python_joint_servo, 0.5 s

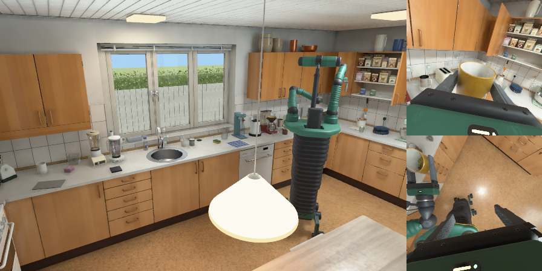R joints 24 5 4 62 0 113 -20, 375 -315 738, 0 0 -100, 0 -100 0, 110. L joints 7 48 73 111 39 -75 115, 596 -139 584, 97 -18 -14, -18 -98 0, 78. Torso joints 900. Base. Camera -2888 455 1161, 92 24 -30, 25 -97 -1
right.servo_j([0.423, 0.091, 0.076, 1.076, -0.006, 1.974, -0.348])
right.gripper.move(0.110)
left.servo_j([0.126, 0.843, 1.266, 1.932, 0.676, -1.314, 2.012])
left.gripper.move(0.078)
torso.move(0.900)
base.move(0.000, 0.000, 0.000)

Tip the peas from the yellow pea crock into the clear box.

right.servo_j([0.421, 0.096, 0.076, 1.072, -0.007, 1.974, -0.346])
left.servo_j([0.126, 0.845, 1.265, 1.928, 0.675, -1.311, 2.011])
left.gripper.move(0.066)
base.move(-0.035, 0.003, 0.026)
